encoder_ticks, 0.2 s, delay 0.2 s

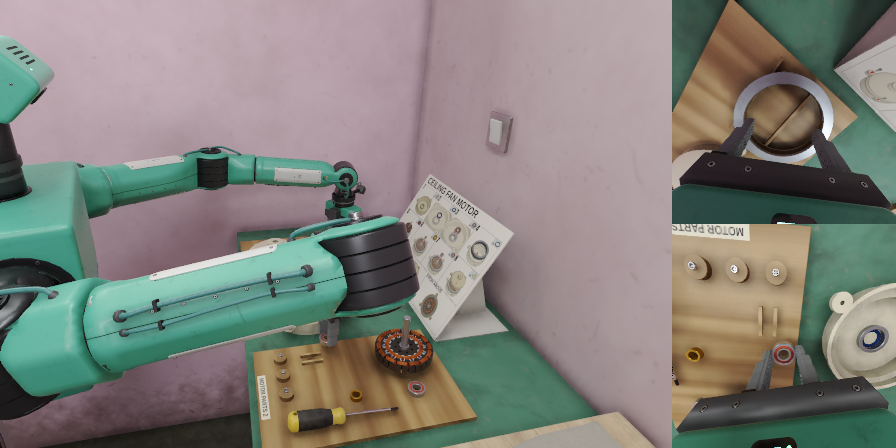R joints 106 23 -119 101 -79 64 -107, 558 -70 50, 0 1 -100, 0 100 1, 34. L joints 87 27 -92 48 -90 86 -144, 792 296 62, 0 0 -100, 26 -97 0, 85. Torso joints 624. Base. Camera 207 -744 651, 43 80 -41, 88 -47 2
3248,2305,690,3203,1145,2781,830,34,3035,2352,1004,2594,1026,3021,410,85,624,0,0,2048

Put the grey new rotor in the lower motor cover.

3243,2185,721,3109,1191,2800,851,25,3013,2347,1000,2581,1022,2999,403,107,623,0,0,2048
